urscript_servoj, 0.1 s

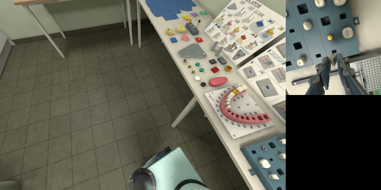R joints 37 31 21 94 -13 58 -88, 515 -188 124, 0 0 -100, 97 -23 0, 17. Torso joints 346. Base. Camera -48 192 615, 24 43 -87, 87 -49 0
servoj([0.6442, 0.5422, 0.3743, 1.6330, -0.2279, 1.0068, -1.5379])
rq_move(224)
set_torso([0.346])
set_base([0.000, 0.000, 0.0000])

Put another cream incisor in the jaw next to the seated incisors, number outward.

servoj([0.6023, 0.4727, 0.3926, 1.6789, -0.2083, 1.0330, -1.4823])
rq_move(233)
set_base([0.000, 0.000, -0.0002])
